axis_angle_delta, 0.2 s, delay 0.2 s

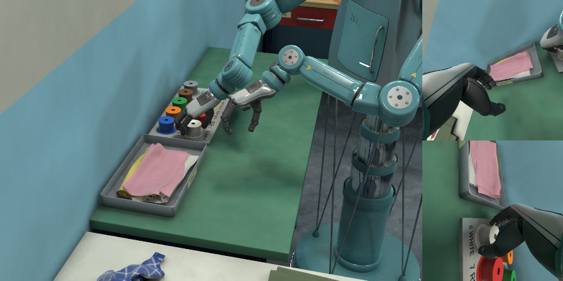R 592 -129 33, 3 -41 -91, 100 9 0, 58, tips 15 10 124, 21 83 125, 4 83 126. L 554 109 148, 13 0 -99, -99 5 -13, 50, tips 15 -15 124, 21 -79 125, 4 -79 125. Base. Camera 1188 1389 917, -34 -80 -49, -92 38 2

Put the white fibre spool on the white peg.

right position: 0.0 0.0 2.5; gripper: 6.0; thumb: 0.0 0.0 0.0; index: 0.0 0.1 0.0; middle: 0.0 0.2 0.0
left position: 0.0 0.0 0.0; gripper: 5.3; thumb: 0.1 0.2 0.0; index: 0.0 -0.2 0.0; middle: 0.0 -0.2 0.0
